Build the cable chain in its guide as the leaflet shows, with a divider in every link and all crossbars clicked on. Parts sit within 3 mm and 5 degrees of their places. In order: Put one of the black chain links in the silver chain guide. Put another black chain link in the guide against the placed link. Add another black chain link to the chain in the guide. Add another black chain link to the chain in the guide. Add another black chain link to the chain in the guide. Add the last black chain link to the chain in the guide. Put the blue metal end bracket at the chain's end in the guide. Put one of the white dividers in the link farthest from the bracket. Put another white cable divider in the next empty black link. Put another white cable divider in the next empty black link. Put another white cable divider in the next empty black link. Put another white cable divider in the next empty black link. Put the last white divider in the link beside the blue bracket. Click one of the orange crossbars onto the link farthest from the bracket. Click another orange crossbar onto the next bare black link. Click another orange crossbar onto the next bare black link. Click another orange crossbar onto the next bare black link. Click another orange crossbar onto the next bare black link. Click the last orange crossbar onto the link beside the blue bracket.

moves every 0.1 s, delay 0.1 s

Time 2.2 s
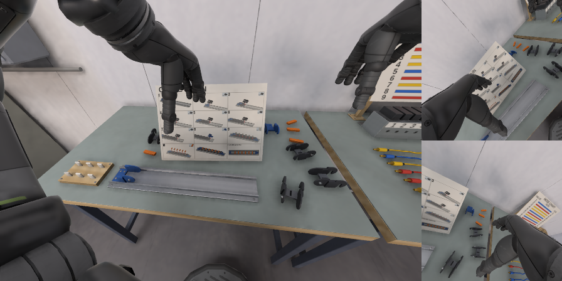C542 R569531320500600500538500592096t515488623i521606624m504606625r487607622l472604602e613517250 L489536311500600500462500408096t515512623i521394624m504394625r487393622l472396602e405512302 E523537

Re504487494 Le495485498
Re503488495 Le495486498
Re503489496 Le496486499
R500499499e503488496 Le496485499
Re503487496 L500499499e496485499
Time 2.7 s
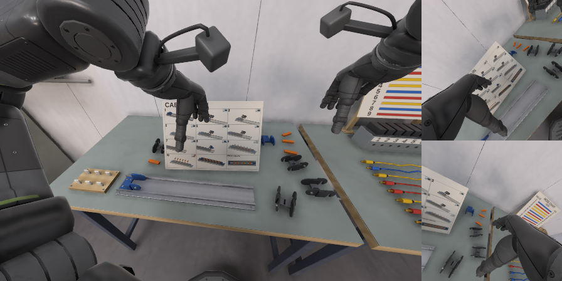C540 R571544325500600500538500592096t515488623i521606624m504606625r487607622l472604602e617523252 L491548316500600500462500408096t515512623i521394624m504394625r487393622l472396602e405517307 E523537

Re503488496 Le497485500
Re503488497 Le497485500
Re503488497 Le498485500
R500499499e503488497 L500499499e498486501
Re503488497 Le498486502
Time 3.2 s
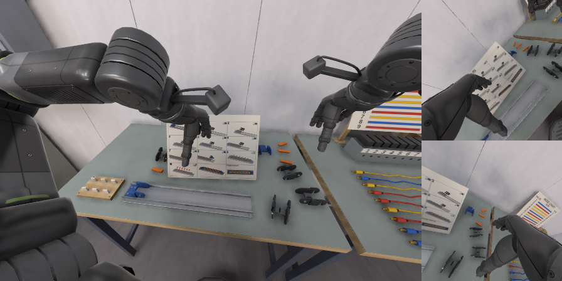C538 R573557329500600500538500592096t515488623i521606624m504606625r487607622l472604602e620529254 L492561320500600500462500408096t515512623i521394624m504394625r487393622l472396602e405521311 E523537

Re503487498 Le499485502
Re503488498 Le499486502
R500499498e502490499 L500498498e500488502
Re502492499 Le500491502
R500498499e501494499 Le500492501
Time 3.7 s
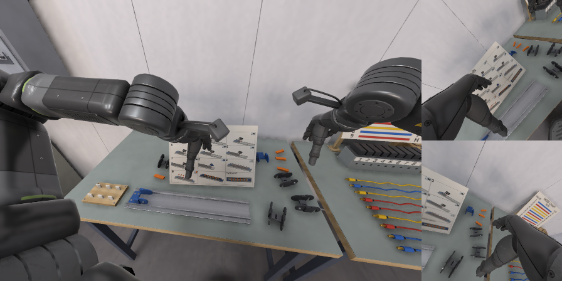C537 R573568330500600500538500592096t515488623i521606624m504606625r487607622l472604602e622534255 L493572322500600500462500408096t515512623i521394624m504394625r487393622l472396602e405525313 E523537

Re501494500 Le500493501
Re501495500 Le500494501
Re501495500 Le500495502
hold
L500498499
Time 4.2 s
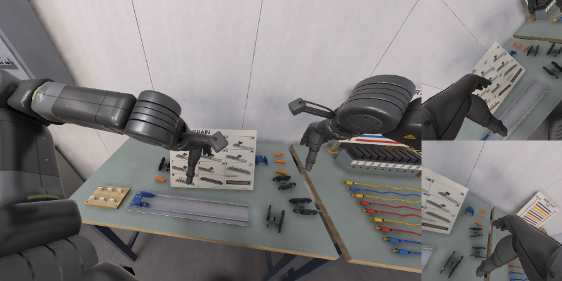C537 R573573331500600500538500592096t515488623i521606624m504606625r487607622l472604602e623537255 L493577322500600500462500408096t515512623i521394624m504394625r487393622l472396602e405527314 E523537

hold
hold
hold
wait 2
E491504
E468515
